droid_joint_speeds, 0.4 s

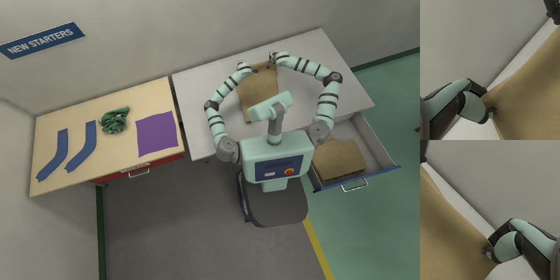R joints 110 59 -76 87 77 -73 82, 742 -156 877, 20 0 -98, 98 2 20, 2, tips 12 36 103, 14 50 105, 4 50 104. L joints 97 34 -47 82 65 -107 95, 726 50 872, 20 2 -98, -98 -9 -20, 0, tips 11 -36 102, 18 -49 105, 4 -49 105. Torso joints 79. Base. Camera -198 225 1986, 38 8 -92, -13 -98 -14

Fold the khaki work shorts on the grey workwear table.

[-0.04, 0.28, 0.04, 0.63, -0.40, -0.12, 0.51, 1.00, 0.000, 0.000, 0.000, 0.000, 0.000, 0.000, 0.000, 0.000, 0.000, -0.11, 0.13, -0.03, 0.52, -0.22, -0.12, 0.23, 1.00, 0.000, 0.000, 0.000, 0.000, 0.000, 0.000, 0.000, 0.000, 0.000, 0.000, 0.000, 0.000, 0.000]
